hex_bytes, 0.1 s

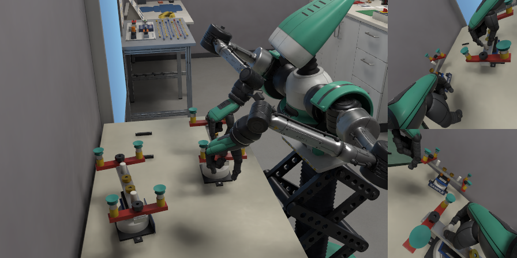R 68 614 1161, -3 100 -4, -96 -4 -27, 3, tips 21 34 124, 16 59 125, 7 45 63, -10 43 56, -22 42 50. L 65 590 935, 0 100 0, 83 0 -56, 29, tips 16 -16 124, 15 -77 125, 6 -44 74, -10 -40 66, -21 -39 59. Base. Camera 786, -1 44 90, 100 3 0

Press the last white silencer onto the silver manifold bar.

7F87FE815800800800FFF800800800800800800800800800800800800800800800800800800800800800B16800800800800800800800800800800800800800800800800800800
